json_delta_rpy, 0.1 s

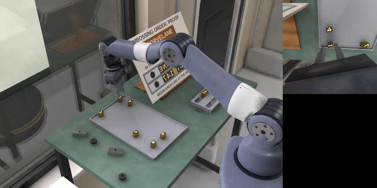R 651 -250 57, -13 1 -99, 6 100 0, 32. Base. Camera 212 780 874, 25 -76 -60, -95 -30 -2

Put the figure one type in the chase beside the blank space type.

{"arm": {"position": {"x": 1.0, "y": 0.4, "z": -5.0}}}
